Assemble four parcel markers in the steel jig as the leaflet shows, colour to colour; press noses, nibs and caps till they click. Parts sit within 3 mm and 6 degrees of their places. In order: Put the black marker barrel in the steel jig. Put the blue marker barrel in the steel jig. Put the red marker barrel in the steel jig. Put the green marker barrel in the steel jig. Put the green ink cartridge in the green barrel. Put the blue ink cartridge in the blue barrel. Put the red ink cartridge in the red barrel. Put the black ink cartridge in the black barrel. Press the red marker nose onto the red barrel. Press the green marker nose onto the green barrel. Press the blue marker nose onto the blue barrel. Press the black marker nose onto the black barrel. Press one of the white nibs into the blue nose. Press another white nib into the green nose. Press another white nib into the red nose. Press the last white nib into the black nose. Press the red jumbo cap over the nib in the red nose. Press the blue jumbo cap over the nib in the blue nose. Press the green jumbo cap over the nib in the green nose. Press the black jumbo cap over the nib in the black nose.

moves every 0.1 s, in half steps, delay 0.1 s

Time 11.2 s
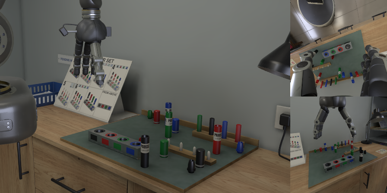C513 R453547541500600500462500592152t500408676i530590678m500590678r470590678e436424460

hold
R502500499
R504500498 B500500501
B500500502
B500500504
R502500499500502500500 B500500505
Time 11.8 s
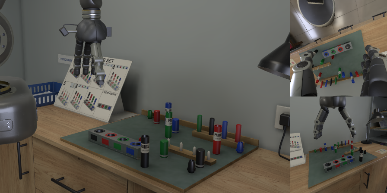C513 R453547541500600500461500592152t500408676i530590678m500590678r470590678e436424460

R505500497 B500500506
R507500496 B500500507
R509498496500502500500 B500500508
R511498495 B500500509
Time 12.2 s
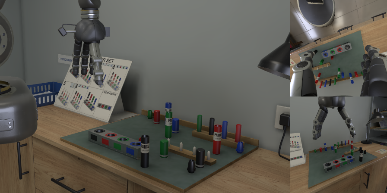C513 R451547542500600500460500592152t500408676i530590678m500590678r470590678e435424461

R513500494500502500500 B500500510
R514500493500504500500 B500500510
R517500494500504500500 B500500511
R519500493500504500500 B500500513
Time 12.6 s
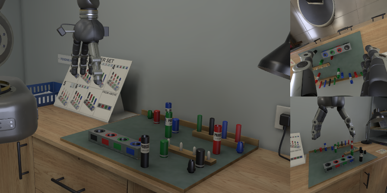C513 R451547542500600500460500592152t500408676i530590678m500590678r470590678e434424461

R519500493500504500500 B500500514
R520500490500506500500 B500500514
R523500488500506500500 B500500515
R526498489500506500500 B500500516
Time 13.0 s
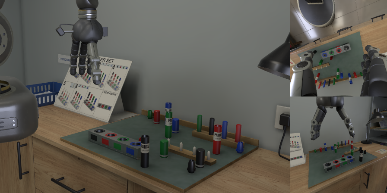C513 R449547542500600500459500591152t500408676i530590678m500590678r470590678e433424461

R526498489500506500500 B500500517
R526500489500506500500 B500500518
R528500488500506500500 B500500519
R529500487500506500500 B500500519
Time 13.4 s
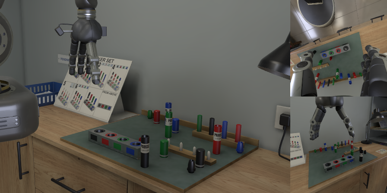C513 R449547543500600500459500591152t500408676i530590678m500590678r470590678e432424462

R531500487500506500500 B500500520
R533500486500508500500 B500500520
R535500485499508498500 B500500521
R535500485499508498500 B500500521
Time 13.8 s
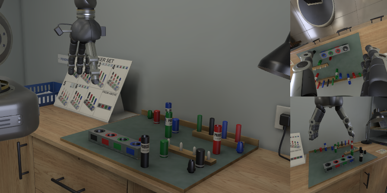C513 R448547543500600500458500591152t500408676i530590678m500590678r470590678e431423463

R533500486500508500500 B500500522
R536500487500508500500 B500500523
R538500486500508500500 B500500523
R539500485500508500500 B500500523
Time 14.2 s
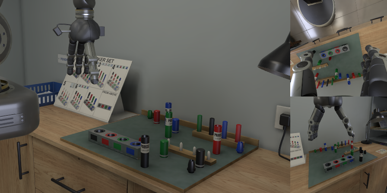C513 R447547544500600500457500590152t500408676i530590678m500590678r470590678e429423463

R540500482500510500500 B500500524
R538500483500510500500 B500500524
R539500485500508500500 B500500524
R541498484500508500500 B500500524
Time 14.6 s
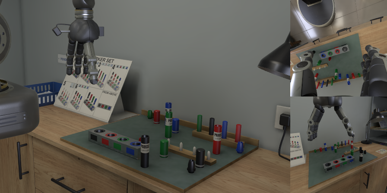C513 R446547544500600500457500590152t500408676i530590678m500590678r470590678e428423464

R543498483500510500500 B500500524
R541500484500510500500 B500500524
R541500484499510498500 B500500525
R541500484499510498500 B500500525
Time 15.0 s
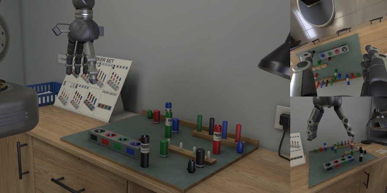C513 R446547544500600500457500590152t500408676i530590678m500590678r470590678e427423464

R541500484500508500500 B500500524
R543500483500508500500 B500500524
R543500483500510500500 B500500524
R541500484500510500500 B500500524
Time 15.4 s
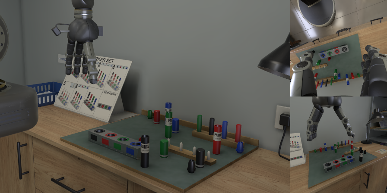C513 R446547544500600500456500590152t500408676i530590678m500590678r470590678e425423465

R541500484500510500500 B500500524
R541500484500510500500 B500500523
R541500484500508500500 B500500523
R541500484500508500500 B500500523
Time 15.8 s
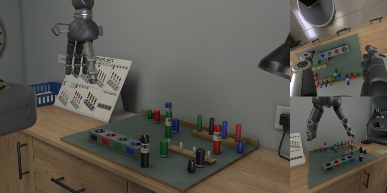C513 R446547544499600500457500590152t500408676i530590678m500590678r470590678e423422466

R539500485499510498500 B500500522
R537500484499510498500 B500500521
R537500484500508500500 B500500521
R538500486500508500500 B500500521
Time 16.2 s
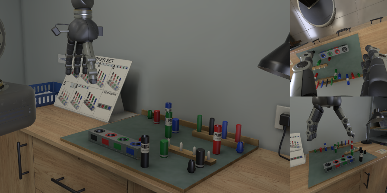C513 R446547544500600500457500590152t500408676i530590678m500590678r470590678e422422466

R538500486500508500500 B500500520
R536500487500508500500 B500500519
R534500487500508500500 B500500518
R534500487500508500500 B500500517
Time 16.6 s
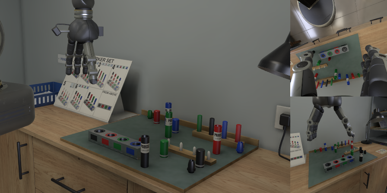C513 R446547544500600500457500590152t500408676i530590678m500590678r470590678e421422467

R531500487500506500500 B500500517
R529500487500506500500 B500500516
R528498488499506498500 B500500515
R528500488499506498500 B500500514
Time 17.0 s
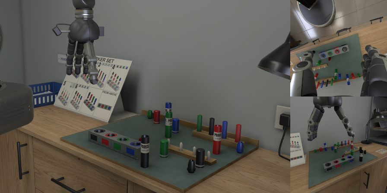C513 R447547544500600500457500590152t500408676i530590678m500590678r470590678e420422467

R527500491500506500500 B500500514
R524500490500506500500 B500500513
R524500490500506500500 B500500512
R522500491500506500500 B500500510
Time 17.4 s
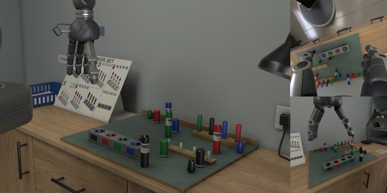C513 R447547544500600500457500591152t500408676i530590678m500590678r470590678e419422467

R521500492500504500500 B500500509
R519500493500504500500 B500500509
R515500495 B500500508
R513500496500504500500 B500500506
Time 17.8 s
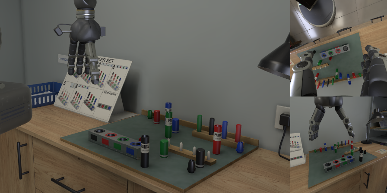C513 R448547543500600500458500591152t500408676i530590678m500590678r470590678e419422467

R513500496 B500500505
R513500494500502500500 B500500505
R509500496500502500500
R507498496 B500500502
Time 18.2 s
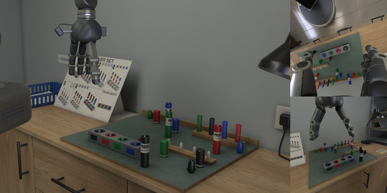C513 R449547543500600500458500591152t500408676i530590678m500590678r470590678e419422467

R510498497500502500500
R525500487500506500500
R524500486500506500500 B502500500
R510500488 B503500500
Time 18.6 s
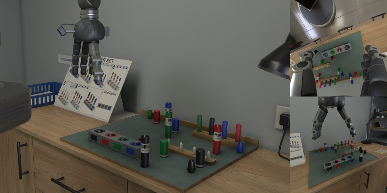C513 R452547541500600500461500592152t500408676i530590678m500590678r470590678e419422467

R498500492 B505500500
R495500489 B506500500
R495500485 B508500500
R495500480 B509500500
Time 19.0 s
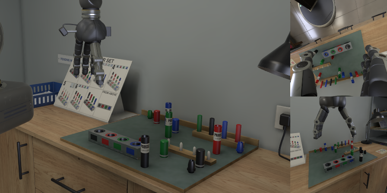C513 R452547541500600500461500592152t500408676i530590678m500590678r470590678e420421467

R495500480 B511500500
R492500479 B512500500
R492500475 B513500500
R492500475 B513500500
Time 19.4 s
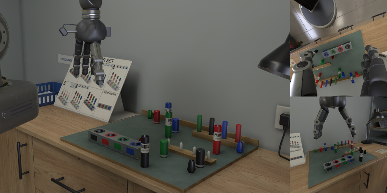C513 R452547541500600500461500592152t500408676i530590678m500590678r470590678e420420468

R491500473 B514500500
R490500471 B515500500
R490500471 B516500500
R491500469 B516500500
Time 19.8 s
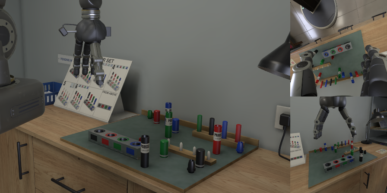C513 R452547541500600500461500592152t500408676i530590678m500590678r470590678e420418470

R491500469 B516500500
R489500470 B516500500
R489500470 B516500500
R490498471 B516500500
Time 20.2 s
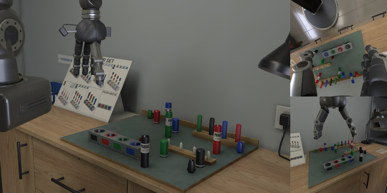C513 R452547541500600500461500592152t500408676i530590678m500590678r470590678e420416471

R490498471 B515500500
R490500471 B515500500
R491500473 B514500500
R493500477 B513500500
